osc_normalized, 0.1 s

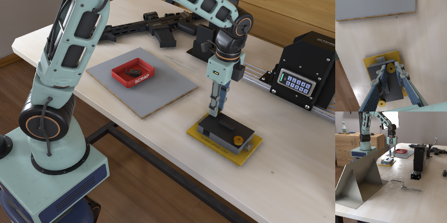R 439 -212 73, 0 1 -100, 100 3 0, 24. Base. Camera -205 -543 697, 57 46 -68, 65 -76 4

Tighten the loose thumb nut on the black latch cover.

[0.002, 0.002, -0.001, 0.000, 0.001, -0.343, 1.00, 0.000, 0.000, 0.000]
